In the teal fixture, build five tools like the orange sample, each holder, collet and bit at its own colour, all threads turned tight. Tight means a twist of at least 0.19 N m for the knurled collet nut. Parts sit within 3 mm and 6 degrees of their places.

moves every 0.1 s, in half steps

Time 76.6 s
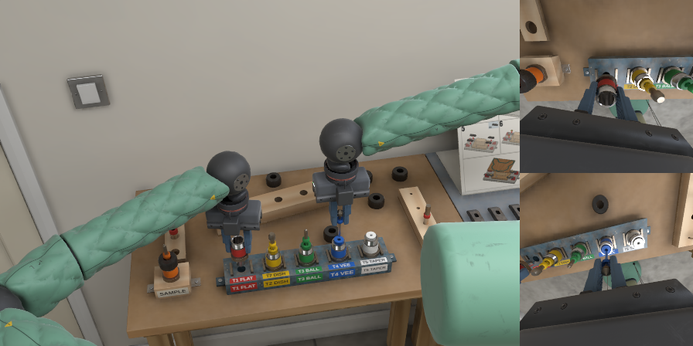C539 R533725480500600500599500512014e655638477 L477736473501600500599499487033e388676383

R502502500 L502500500
R502506500 L502504500
R502516500 L502514498
R502522500502500500500 L502522498
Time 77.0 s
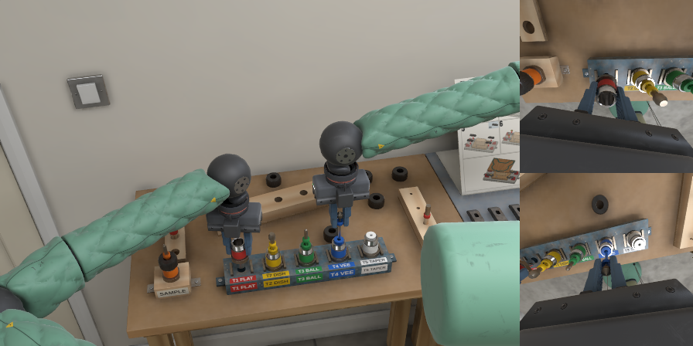C539 R533728480500600500599500512014e655639477 L477739473501600500599499487033e388677383

R502530498e483514509 L502528498
R502532498e488520510 L502530500
R502530498e488522510 L502528498
R502526498 L502526498
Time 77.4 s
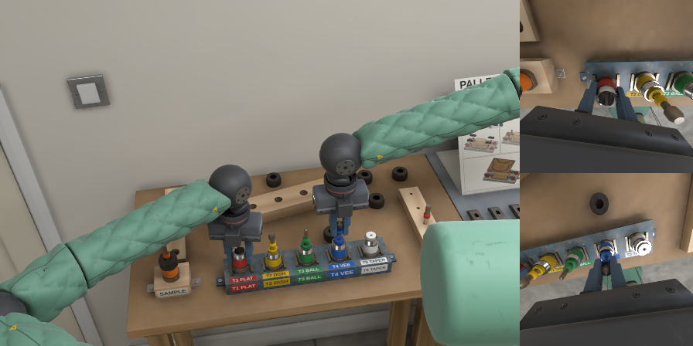C539 R533734480500600500599500512014e654642478 L477745473501600500599499487033e388680383

R502518498 L502518498500500502500
R502512498 L502510498
hold
hold
hold
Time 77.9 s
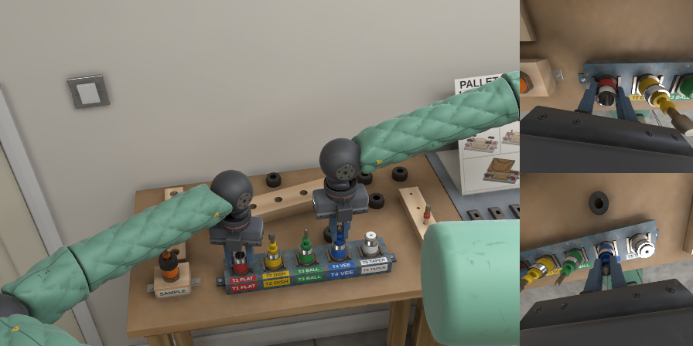C539 R533737480500600500599500512014e653643479 L477748473500600500599500487033e388682383

R502498500500500500518 L502498500500500500520
L502496500
hold
hold
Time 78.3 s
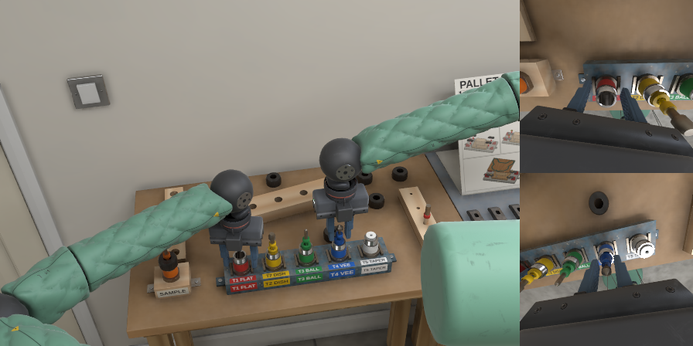C539 R533737480500600500599500512033e653643479 L477748474500600500599500487053e389682384

R502496498
R502494498 L502494498
R502482498 L502484498
R502466498 L502470498
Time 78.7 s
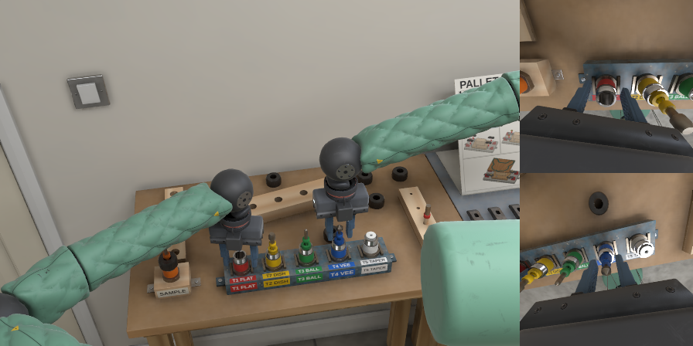C539 R533736481500600500599500512032e653643478 L477747474500600500599500487053e388681384

R502440498 L502446498
R504422497e507472491 L498428500500498500500
R518424497e518470487 L487430508500496500500
R538442496e536482484 L473446521500494500485
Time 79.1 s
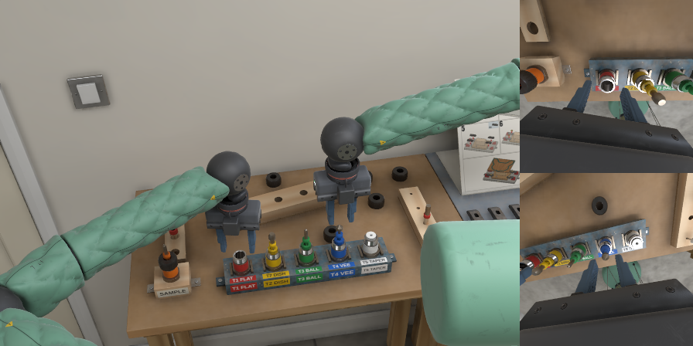C539 R534723480500600501599500512032e657636476 L475735474500600500599500489053e388676383

R570468496e561498478 L452470538500492500500
R597488496 L430486556500488500500
R610504494 L421502564500488500500
R616516493e603532461 L418514566500488500500e508508513
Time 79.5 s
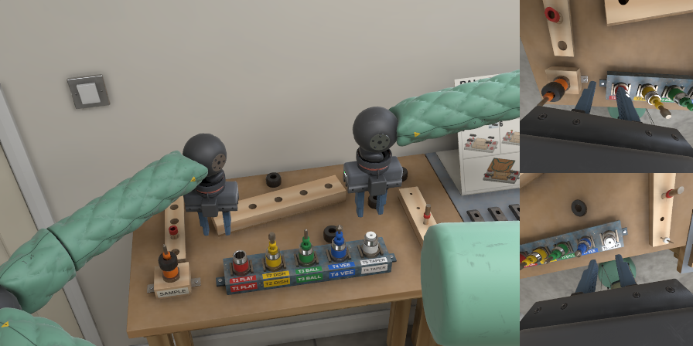C539 R551719480500600501599500512032e675637469 L462732485501600500600499496038e388675383

R614526493e598534457 L419522564500488502500e511510518
R610528494e598536453 L417526562502488502500e516514522
R612534493e595544450 L417532562502488502500
R606536492e589546449 L421536562502488500500
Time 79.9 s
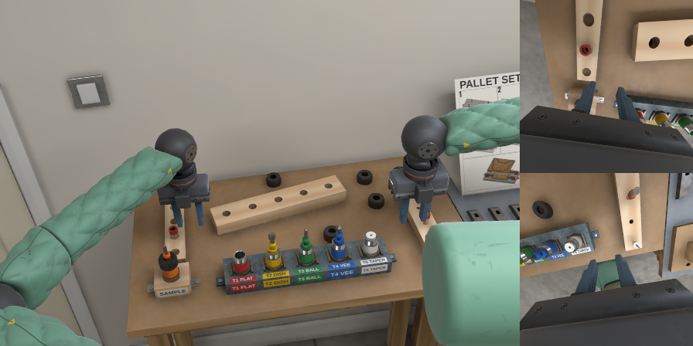C539 R575726479500600501599500512032e697644458 L445737498500600500600500505038e389677384

R592540493e570544456 L434538554500488500500
R576540495e555538463 L446540541500490502500
R546534496 L467532524502494502500
R524526496 L484526511
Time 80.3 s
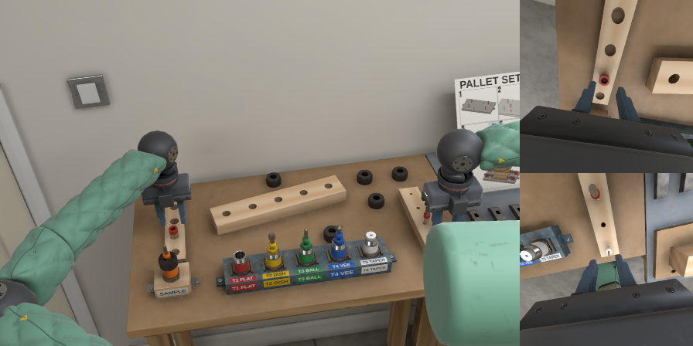C539 R591734478500600500599500512032e711652448 L434746507500600500599500512038e391680388

R506510497 L494512501
L498504498
R499498496 L500498498500498500500
hold
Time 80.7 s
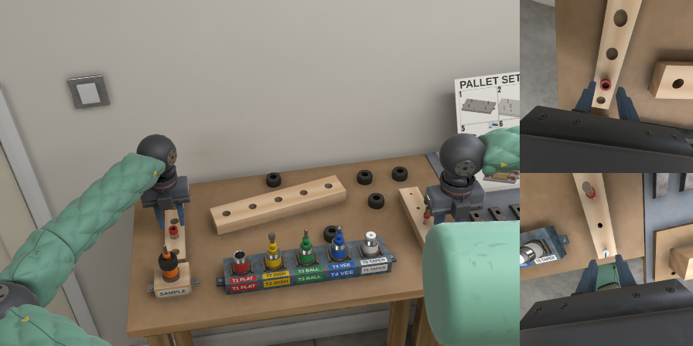C539 R592736478500600500599500512032e712653448 L434747508500600500599500512038e391681388

L500496498500500500500
hold
hold
R496496499 L497498496
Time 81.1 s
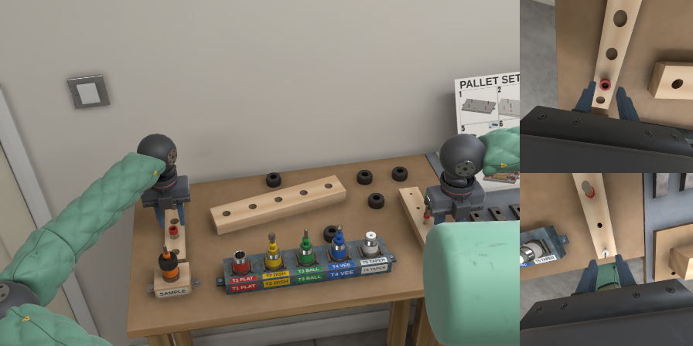C539 R592736478500600500599500512032e712653448 L434747508500600500599500512038e391681388

hold
R495496497 L497498496
hold
hold
hold
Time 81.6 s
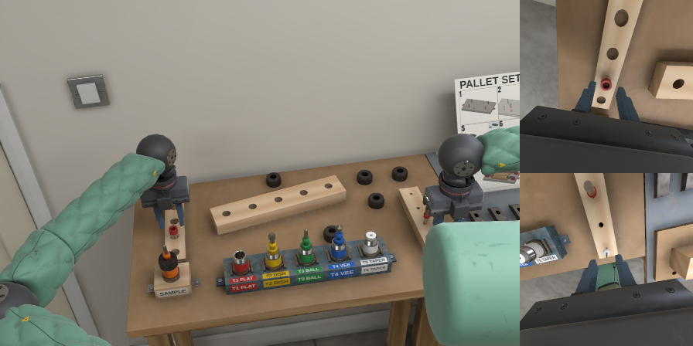C539 R591736478500600500599500512032e711653448 L433747508500600500599500512038e391681388

R502504498 L499506496
R502512498 L497516496
R502526498 L497522496
R500534498 L500518498500500500462
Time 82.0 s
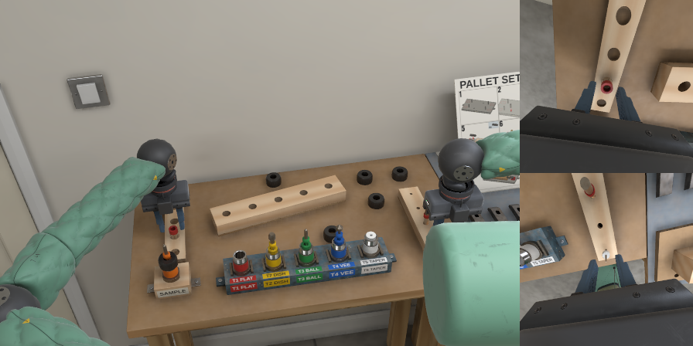C539 R591740478500600500599500512032e711654448 L433751508500600500599500512038e391683388

R500540498 L500510498
R499538496e485510517
R499530496e483506517
R499520496e484504515
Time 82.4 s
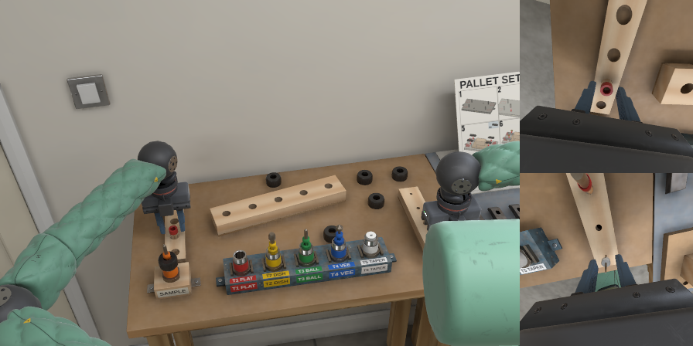C539 R591748478500600500599500512032e710657450 L433752508500600500599500512035e391683388

hold
R500502498
hold
R498496498498500500467
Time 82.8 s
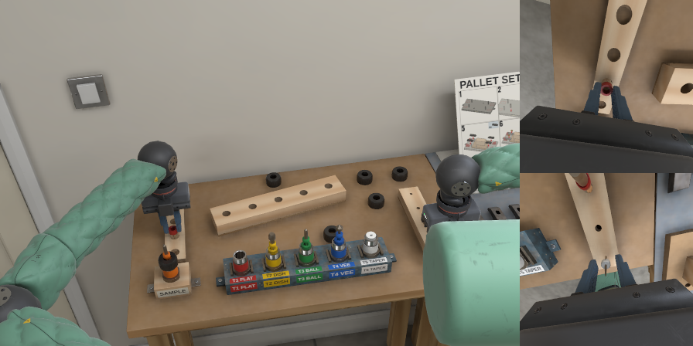C539 R591749478500600500599500512032e710657450 L433752508500600500599500512020e391683388

hold
R500496498
hold
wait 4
L502500498
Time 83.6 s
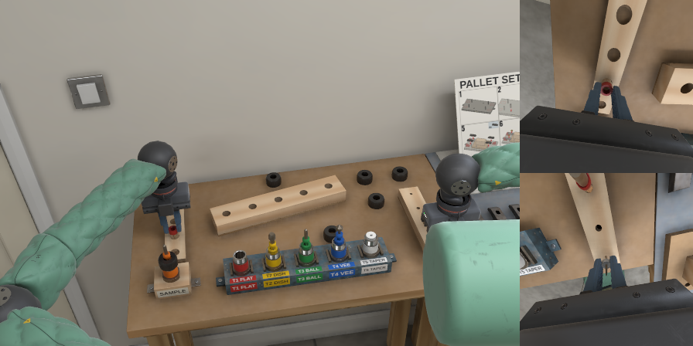C539 R591749478500600499599500512014e710657450 L433752508500600500599500512020e392683388

hold
hold
R500486498 L500486498
R500470498 L501468496
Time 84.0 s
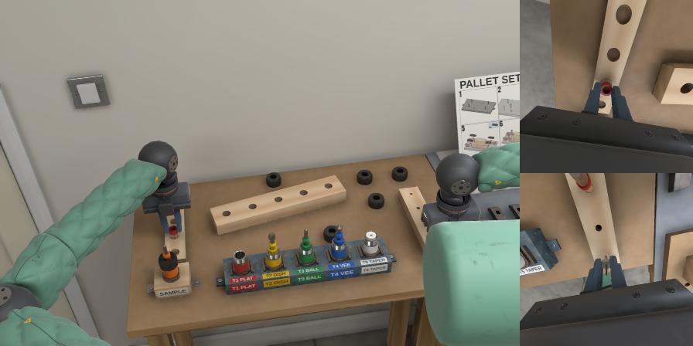C539 R591748478500600499599500512014e710657450 L433752508500600500599500512020e392683388

R498448498 L509444490
R493432497 L521428480
R479422497502500500500e480468512 L542424463
R460424501e460460527 L562434445
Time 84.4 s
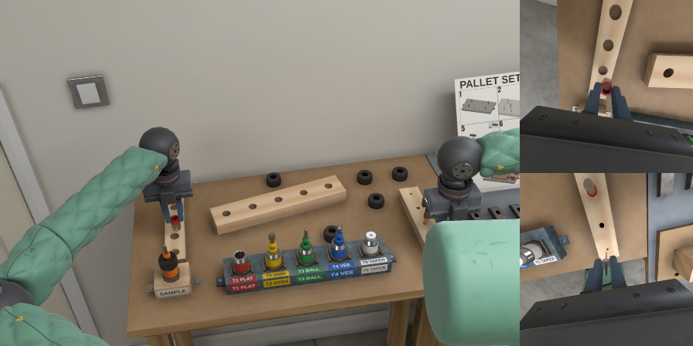C539 R590736478500600500599500512014e710653449 L438739504500600500599500512020e390678386

R434434505e437456545 L577448437
R414446508e416458559 L582460432
R405460512e405464562 L584470431
R400466511e399468561 L587472429
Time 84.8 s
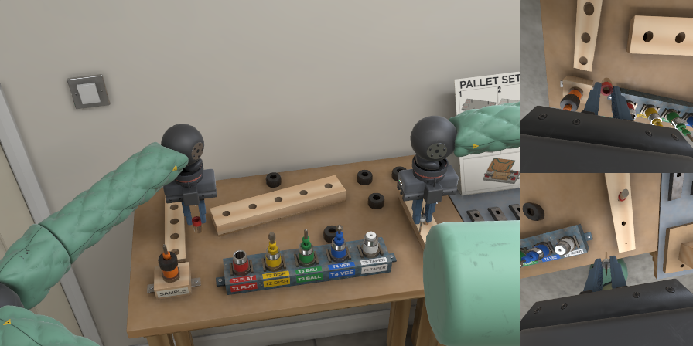C539 R574725480500600500599500512014e696644458 L454730491500600500599500512020e388674383

R402476508e398474558 L589478426
R408482507e403478551 L585482429
R424494507 L575492439
R442506506 L561502451
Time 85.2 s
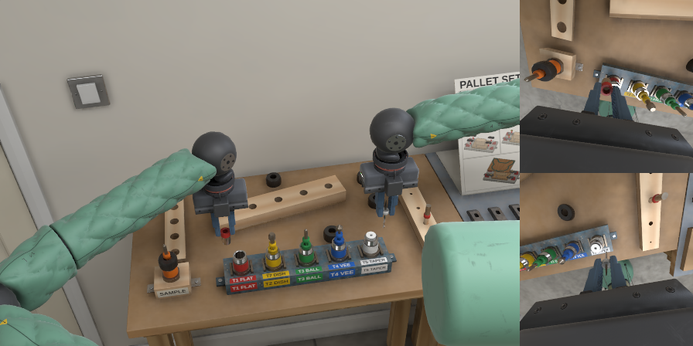C539 R556722482500600500599500512014e678638468 L471728477500600500599500512020e388673382

R468514503 L539512469
R484516501 L521516482
L509510492
R500502498
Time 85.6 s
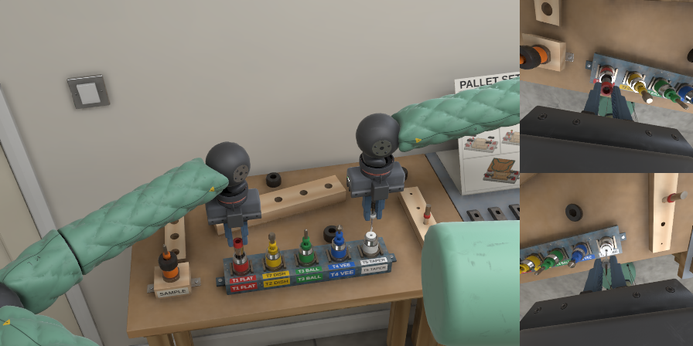C539 R551725483500600500599500512014e673640470 L477731473500600500599500512020e388675383

L502496498
hold
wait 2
R502498498
R504498497
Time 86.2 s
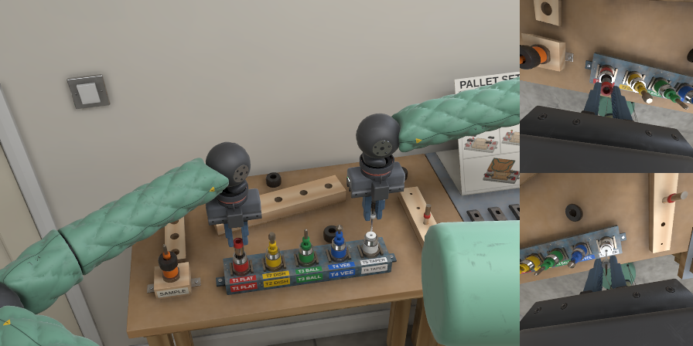C539 R551725483500600500599500512014e673640470 L477730473500600500599500512020e388675383

hold
hold
hold
R499502496 L500502500
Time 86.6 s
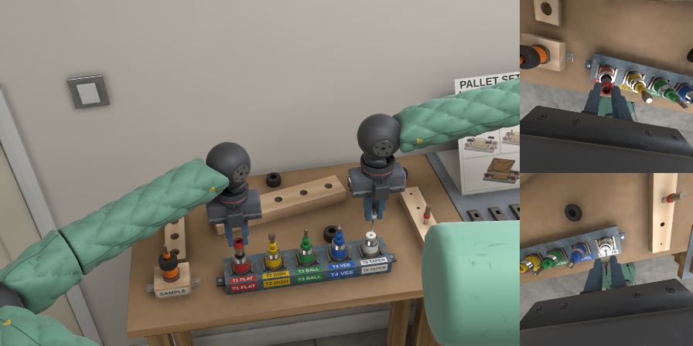C539 R551725483500600500599500512014e674640470 L477730473500600500599500512020e388675383

R497508496 L500508500502500500500e506502509
R497516496 L500518500
R500522498 L500524498
R502528498 L500530498
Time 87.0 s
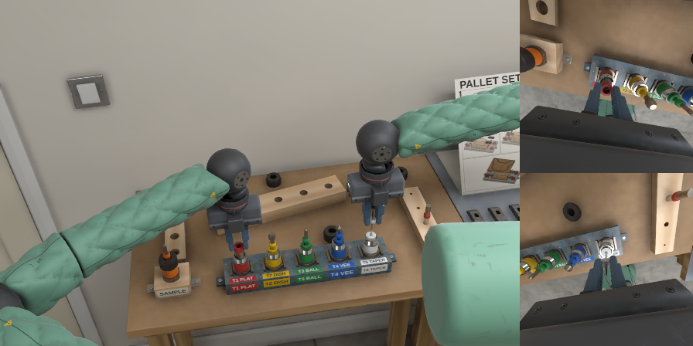C539 R551729482500600500599500512014e673642471 L477735474500600501599500512020e388675383

R500532498 L500528498
R500530498e486512511 L502522498
R500526498e486512511 L502512498
R502518498 L502504498
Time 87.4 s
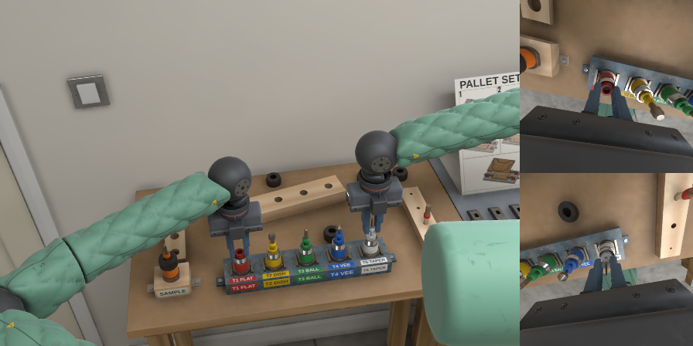C539 R551736482500600500599500512014e672644472 L477739474500600501599500512020e388678383

R502512498
hold
R500500498
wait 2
R500500498500502500518 L500498498500500500518
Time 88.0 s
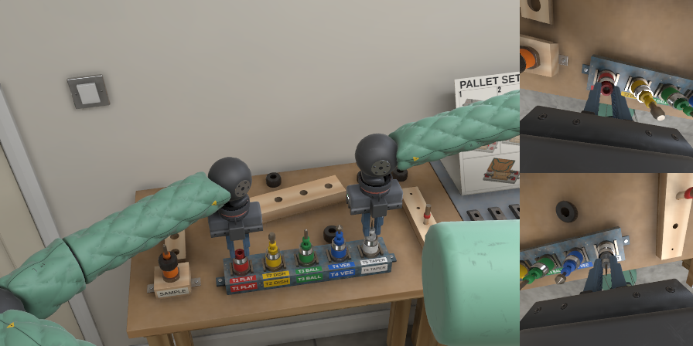C539 R551737482500600500599500512014e671645473 L477740474500600501599500512020e388678383

R500498498 L500496498
hold
hold
R502496498
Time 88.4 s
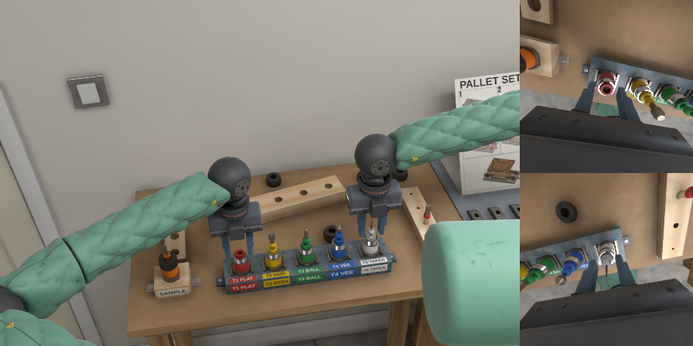C539 R551737482500600500599500512032e671645473 L476740474500600501599500512038e388678383

R502494498 L502494498
R502484498 L502484498
R502468498 L502468500
R502442498 L511442502
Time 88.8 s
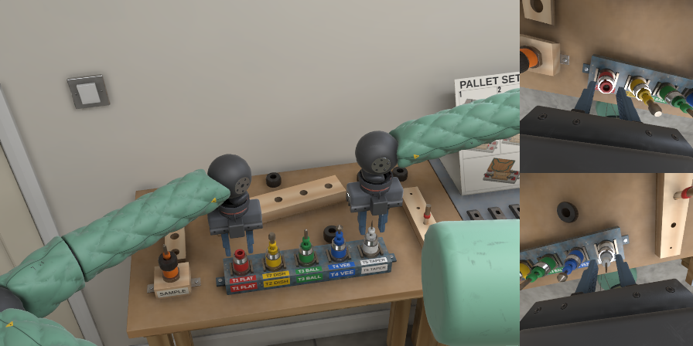C539 R551734482500600500599500511032e672644472 L477737474500600501599500512038e388677383

R504420497e504468489 L525422504
R516418497 L553424512
R534426498 L578436519
R565446501 L598458526e560478581
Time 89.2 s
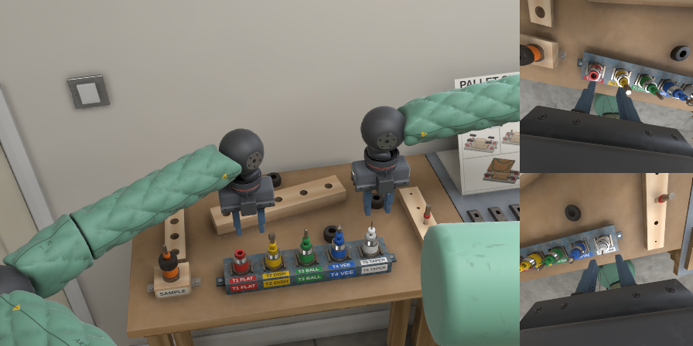C539 R554719482500600500599500512032e677637468 L486723476500600501599500512038e393671391

R592460503e582508458 L608476529498500500495e569486588
R610476504e595518450 L612490530
R612486502e594522446 L612496530
R611498500e596534441 L610508528
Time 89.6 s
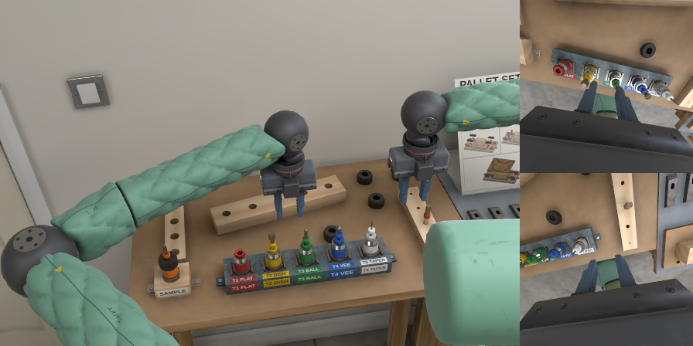C539 R575714483500600500599500512032e697640456 L509720483500600500599500512033e407668408

R609502498e587540441 L606510527502500500500
R608504500e585542437 L606510529
R608506500e582546434 L606510529
R610508502e578548430 L608512529
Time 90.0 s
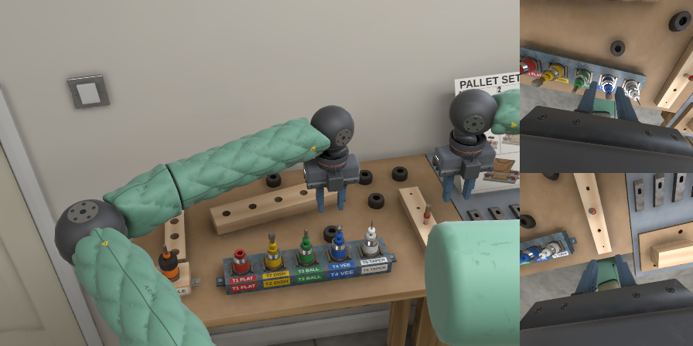C539 R598715484499600500599500512032e717649441 L531723489500600500599500512033e424669422

R609510500e571550429 L608512527
R609510500e567552426 L610514526
R608510500e562552425 L608514529
R593506501e548542435 L604514529
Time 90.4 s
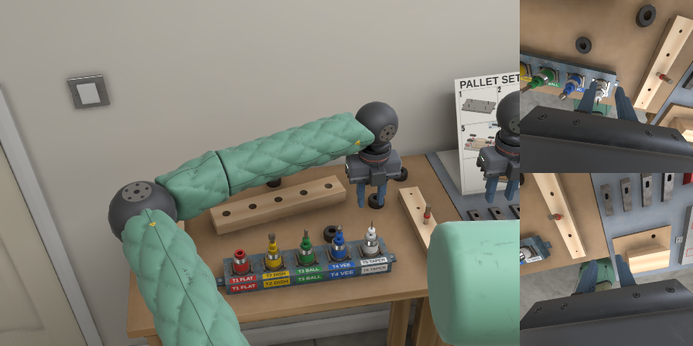C539 R621718484500600500599500512032e732660424 L554726495500600500599500512033e443670434

R577504499 L604514527
R555502499 L604518527500500500500
R532500499 L602520528
R514498498 L593524525
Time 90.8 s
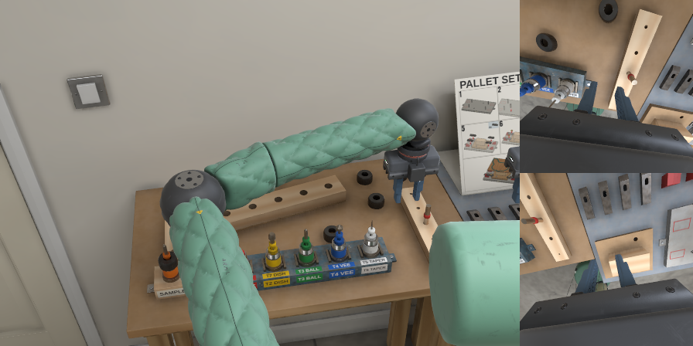C539 R633719485500600500599500512032e738666415 L576730502499600499599501512033e464673442

R504498497 L576526520
L551522512
L525518504
L508508499
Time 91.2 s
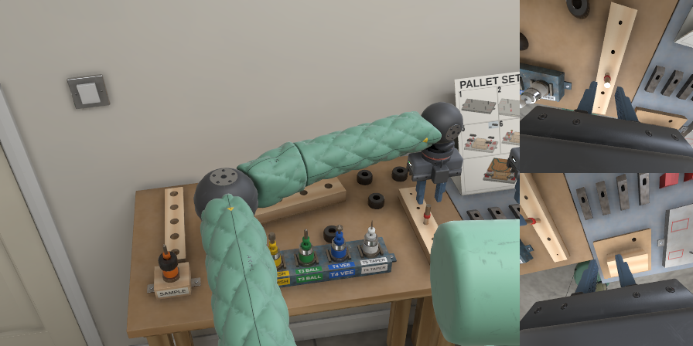C539 R634719485500600500599500512032e738666414 L588736505499600499599501512033e476675445

hold
L500496498
hold
hold
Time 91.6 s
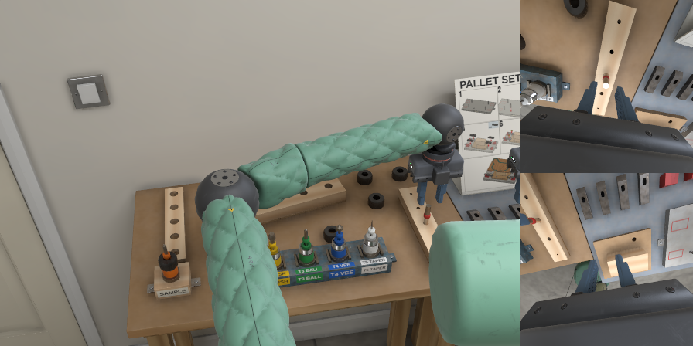C539 R634719485500600500599500512032e738666414 L588736505500600500599500512033e476676445

hold
R497496496 L495496497
R495494497
hold
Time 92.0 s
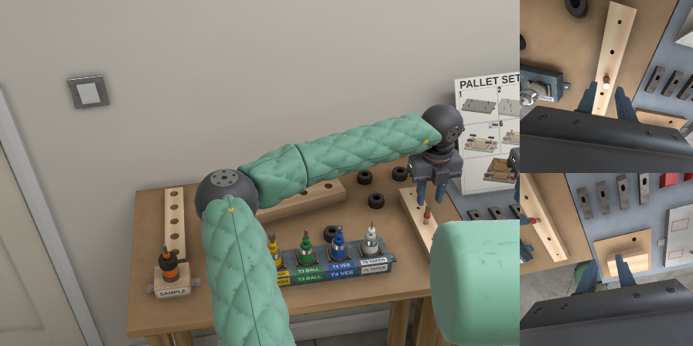C539 R634719485500600500599500512032e738666414 L588736505500600500599500512033e476676445

hold
hold
L499504496
L499512496
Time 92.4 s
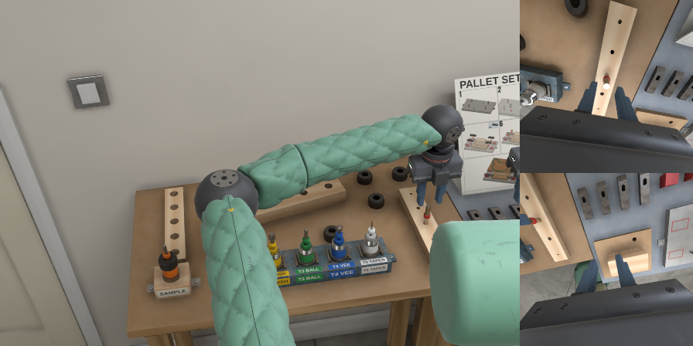C539 R634719485500600500599500512032e738666415 L588737505500600500599500512033e476676445

L500524498
L500534498
L499540496
L499540496
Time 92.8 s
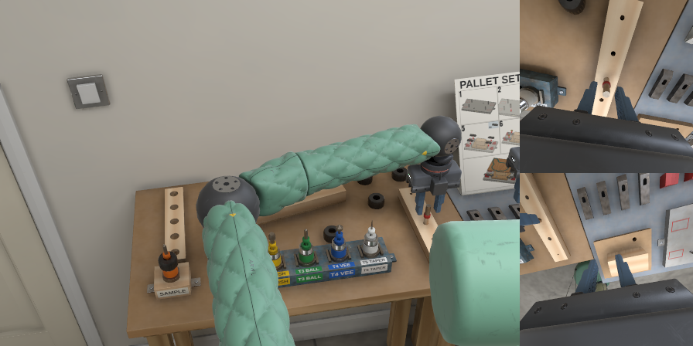C539 R634719485500600500599500512032e738666415 L588745505500600500599500512033e476680445

L498528498
L498518498
L498508498
hold
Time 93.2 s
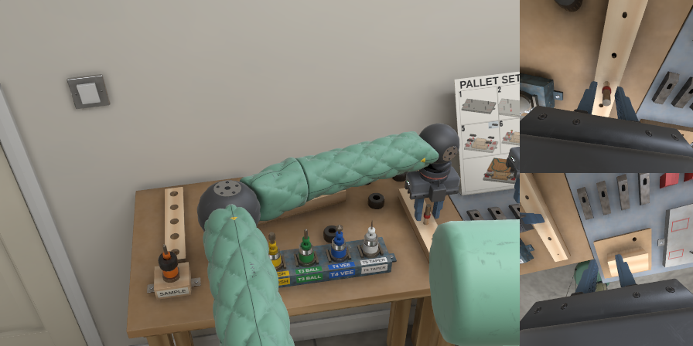C539 R634719485500600500599500512032e738666415 L588749505500600500599500512033e476682445

hold
L499496496502500500467
hold
hold
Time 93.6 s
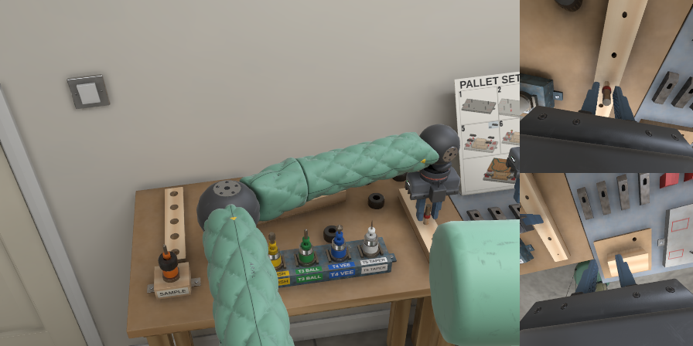C539 R634719485500600500599500512032e738666415 L588749505500600500599500512016e476682445

hold
hold
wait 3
L500482498
R498498498 L500464498
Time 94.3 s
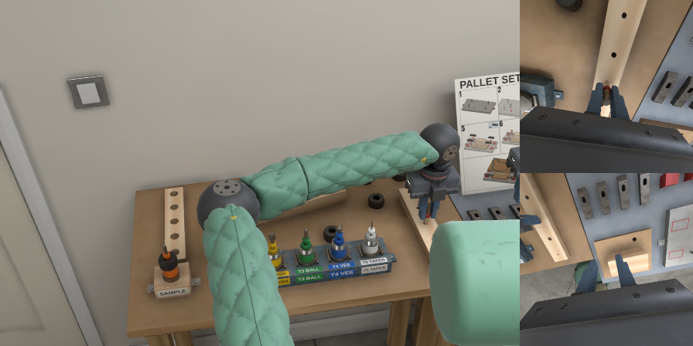C539 R634719485500600500599500512032e738666415 L588747505500600500599500512015e476682445

R491500510 L495438497
R482506523 L489422496
R463514547 L468412489
R448522567 L444416483
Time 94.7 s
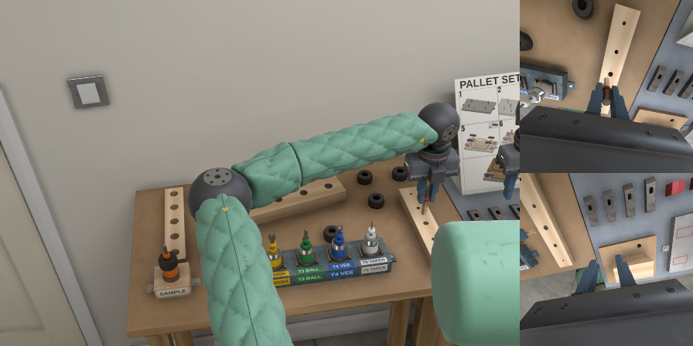C539 R629722492500600500599500512032e735663420 L584732504500600501599500512015e473674445

R439526581e436458590 L419426477
R435528586502500500525e432460588 L406442471
R436528588e424468590 L397454468498500500500
R437528585e423482586 L397462466
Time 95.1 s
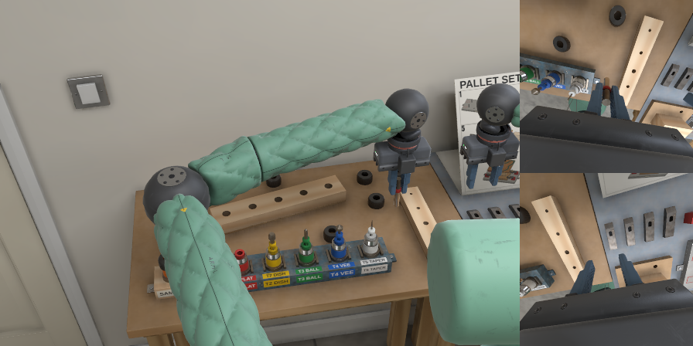C539 R616728510500600500599500511055e721655438 L565721499500600500599500512015e455668439

R438528587e417484585 L395468467
R438530587e413490584 L391474467
R438528587e410494580 L389480468
R438530587e407500576 L391482465
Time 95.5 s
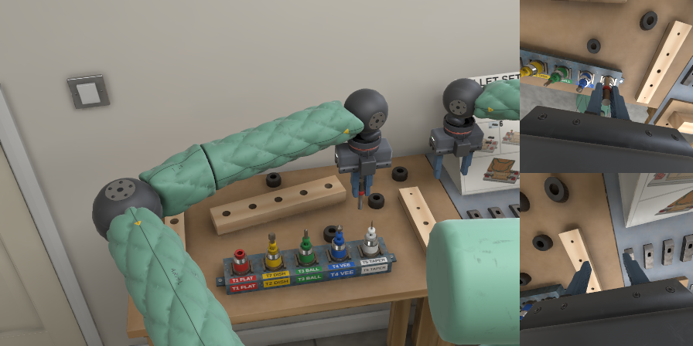C539 R603735529500600500599500511057e705652453 L543716492500600500599500512015e436666430

R436532590500498502500e401504575 L389484464
R436532588 L389486466
R438534587 L389486466
R441538583 L391486465
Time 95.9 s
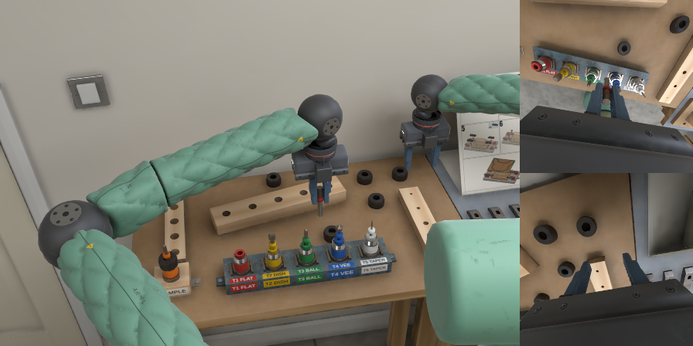C539 R590743547500600499599500512057e687654467 L520714486500600500599500512015e417665416

R449540571 L391488467
R457538560e416530544 L389490468
R474530537 L391496465
R487520516 L393500465
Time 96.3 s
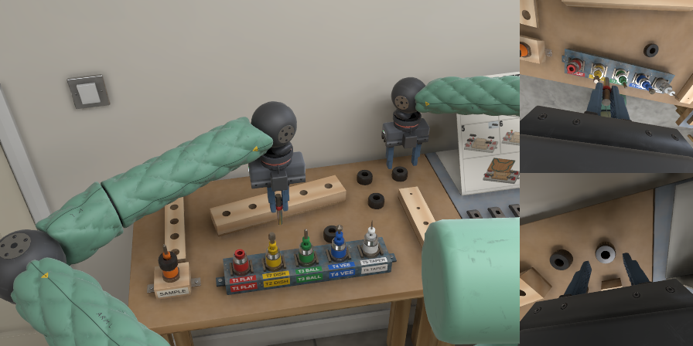C539 R583751558500600499599500512057e673658474 L497713479500600500599500512015e402666401

R497510505 L393512467
L404524469e448520432
L423538476e461522446
L446544483
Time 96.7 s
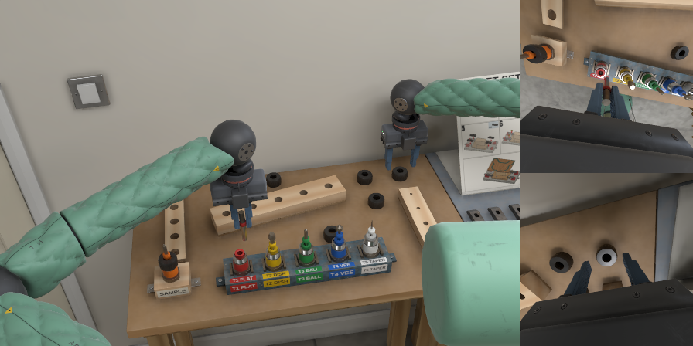C539 R583752559500600500599500512057e672659475 L479720474500600500599500512015e390669386

L472540490
R500498498 L489530496
L497514496
hold
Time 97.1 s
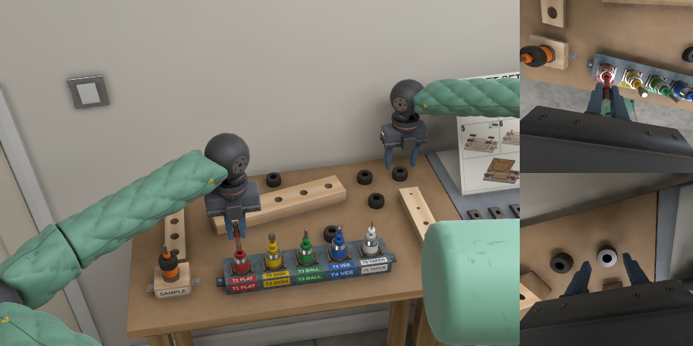C539 R582752559500600500599500512057e672659475 L476725473500600500599500512015e388673383

hold
L500496498
hold
hold
L500498498
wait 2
L502496498
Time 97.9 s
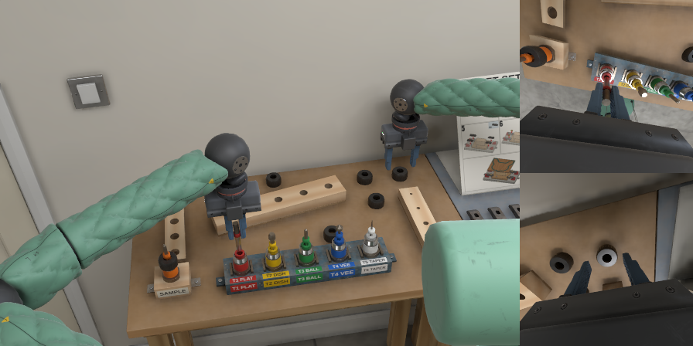C539 R582752559500600500599501512057e672659475 L477725474500600500599500512015e388673383

hold
hold
R500504498 L498502498
R502512498 L500508498500500498500
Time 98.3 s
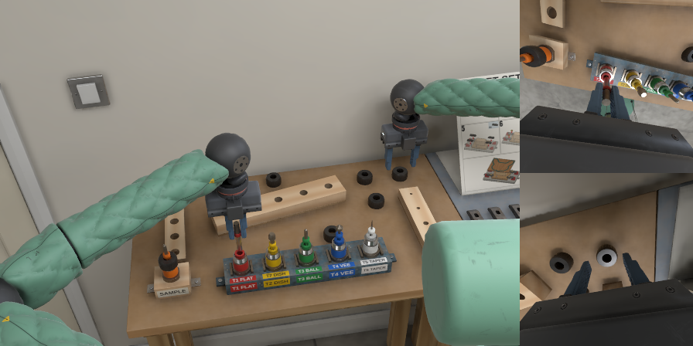C539 R582752559499600500599501512057e672659475 L477726474500600500599500512015e388673383

R502524498 L500516498
R500530498 L499522496
R500526498 L499528496
R499518496502500500460 L500530498
